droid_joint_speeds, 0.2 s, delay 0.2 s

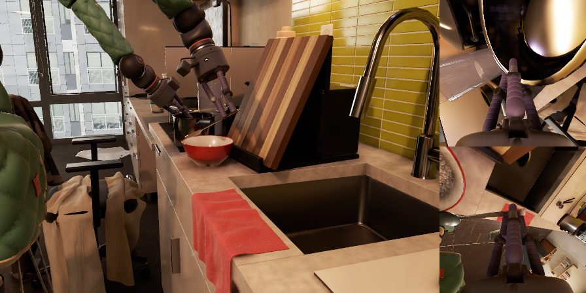R joints -20 33 22 80 -59 60 -13, 618 -114 1080, 28 -42 -86, 86 -28 42, 19. L joints 12 -4 64 85 -147 20 73, 600 288 1005, 72 12 -68, -49 -60 -63, 16. Torso joints 302. Camera 353 -933 1205, 27 93 -24, 96 -28 0

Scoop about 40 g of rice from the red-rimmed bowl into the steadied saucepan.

[-0.16, 0.31, -0.05, -0.32, -0.07, 0.66, 0.51, 1.00, 0.00, 0.00, 0.00, 0.00, 0.00, 0.00, 0.00, 0.93, 0.000]
